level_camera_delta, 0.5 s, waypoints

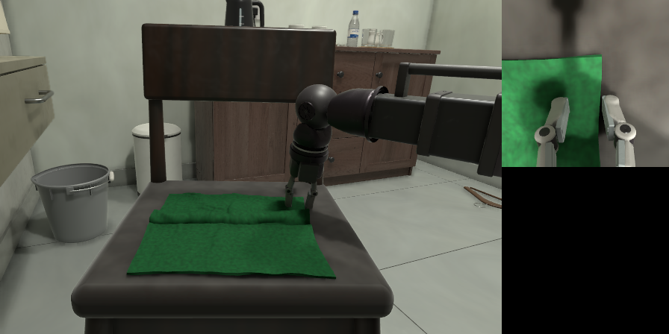R 102 274 604, -6 98 19, 100 6 -3, 28. Camera 755, 1 32 95, 100 -3 0

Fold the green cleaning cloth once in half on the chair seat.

R500503502479499504500
